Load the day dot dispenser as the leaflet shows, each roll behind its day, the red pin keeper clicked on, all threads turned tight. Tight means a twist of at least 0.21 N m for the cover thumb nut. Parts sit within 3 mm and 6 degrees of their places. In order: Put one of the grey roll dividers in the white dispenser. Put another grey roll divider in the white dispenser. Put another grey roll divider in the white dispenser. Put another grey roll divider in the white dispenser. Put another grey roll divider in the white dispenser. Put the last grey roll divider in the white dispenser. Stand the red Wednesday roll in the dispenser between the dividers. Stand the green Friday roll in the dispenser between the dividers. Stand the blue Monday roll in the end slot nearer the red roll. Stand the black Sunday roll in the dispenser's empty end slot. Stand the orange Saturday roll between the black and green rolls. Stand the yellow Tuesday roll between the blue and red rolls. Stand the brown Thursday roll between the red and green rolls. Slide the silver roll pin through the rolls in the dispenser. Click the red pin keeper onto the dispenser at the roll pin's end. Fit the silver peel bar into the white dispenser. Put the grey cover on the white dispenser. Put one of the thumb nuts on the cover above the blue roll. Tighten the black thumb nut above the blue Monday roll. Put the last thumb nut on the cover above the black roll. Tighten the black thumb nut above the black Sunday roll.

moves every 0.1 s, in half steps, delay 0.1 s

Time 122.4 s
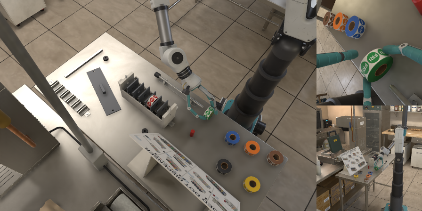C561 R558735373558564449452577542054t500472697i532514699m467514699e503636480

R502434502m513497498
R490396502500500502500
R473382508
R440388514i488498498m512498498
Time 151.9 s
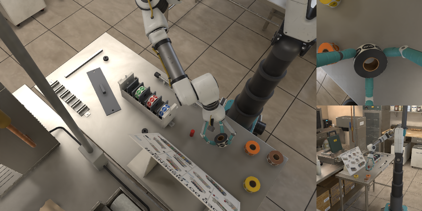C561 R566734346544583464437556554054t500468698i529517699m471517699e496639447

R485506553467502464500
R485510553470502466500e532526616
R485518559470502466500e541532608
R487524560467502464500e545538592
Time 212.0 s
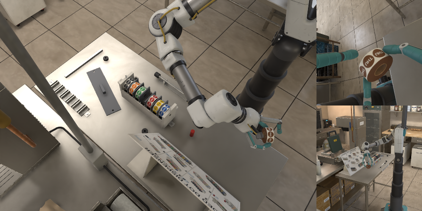C561 R598702338576565493436576505054t500471697i533514699m468514699e503652426

R361492566502522498500
R359498567502524500500
R361498564500524500500
R361498564500524500500
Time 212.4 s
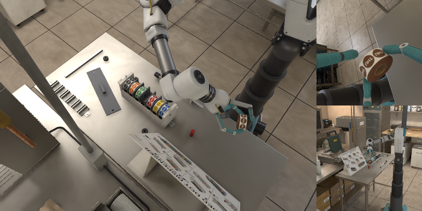C561 R573700349575564483437577514054t500471697i533514699m468514699e497642450

R363498566500522500500
R361498564500522500500
R361498564500524500500
R361500564500524500500
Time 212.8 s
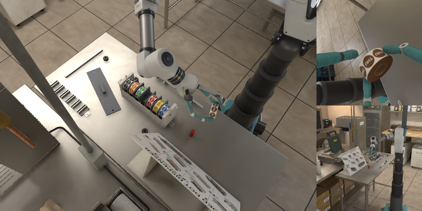C561 R548700360572564472440577523054t500471697i533514699m468514699e496629469

R361498564500524500500
R361498564500524500500
R361498564500524500500
R361498566500524502500
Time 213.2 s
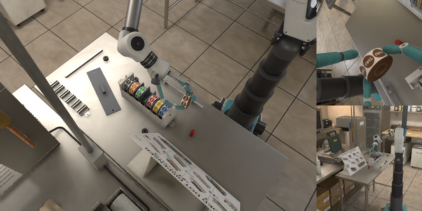C561 R523700371567564462445577531054t500471697i533514699m468514699e497616479

R365500563500524502500
R374502559500522502500
R391510553500520500500
R424528538500514500500
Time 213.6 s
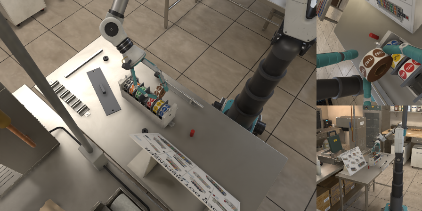C561 R499701382561564453449577539054t500471697i533514699m468514699e498609482

R458544522
R485538507
R498520502502502502500
hold
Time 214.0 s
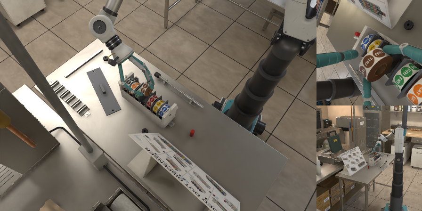C561 R490708386559563450452577541054t500471697i533514699m468514699e498613481

hold
hold
hold
R502496500503500505500
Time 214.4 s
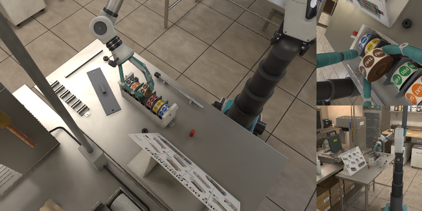C561 R490708386558564450451577542054t500471697i533514699m468514699e498613481

R502496498506500509500
R503502497506500509500
R504514499
R504528499
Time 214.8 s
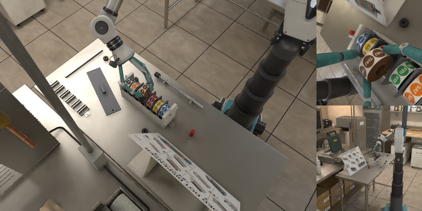C561 R490709385556568452448573544054t500471697i533514699m468514699e498612481

R502540502
R502550502
R504558501e500548482
R504554501e500544482
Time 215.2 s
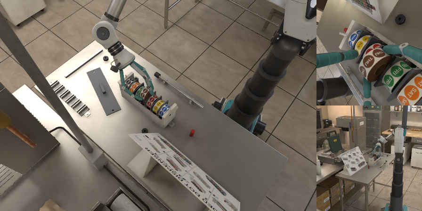C561 R490718385556568452448573544054t500471697i533514699m468514699e498619479

R504544501
R502524502
R502510502
hold
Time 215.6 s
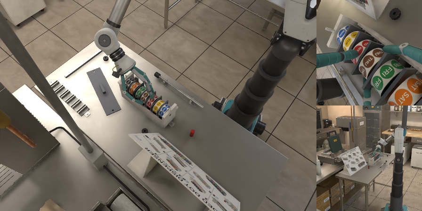C561 R490724385556568452448573544054t500471697i533514699m468514699e498623478

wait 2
R504496499i493499499m507499499
Ri500500501m501500500
R506494499t500499500i501500500m499501500
R506494499t500498500i501501500m499501500
R506492499t500497500i501501499m498501500
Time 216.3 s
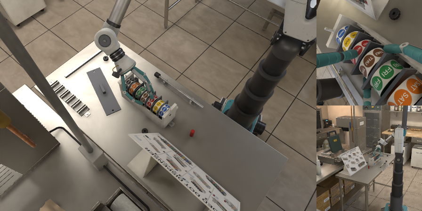C561 R490724385555568452448573544057t500471697i535515699m466515699e498622478

Rt500497500i502502500m498501500
R504492499t500489501i506506500m494506500
R506492499t500483502i510509501m490509501
R506490499t500481502i512510501m488510501
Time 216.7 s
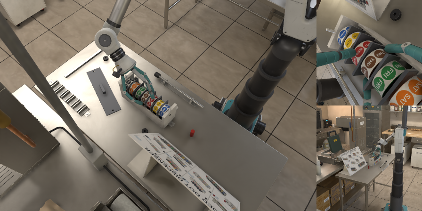C561 R490723385555568452448573544070t500461698i539519699m462519699e498622478

Rt500488501i507506500m493507500
Rt500494500
Ri500501500
hold
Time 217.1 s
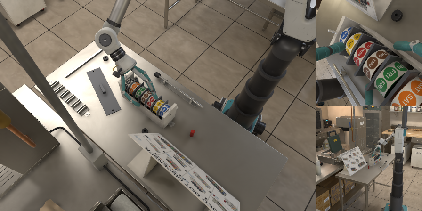C561 R491722385555568452448573544097t500445699i548527700m453527699e498621478

hold
R504468501t500495500i504503500m495503500
R504436501t500493500i505504500m494503500
R502400502m495503500
R504384501
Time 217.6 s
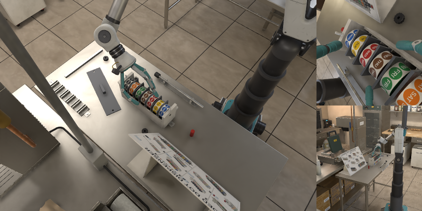C561 R491714385555568452448573544109t500439700i552531700m448530699e498615480

R502390502
R504412501i501500500
R504448501
hold
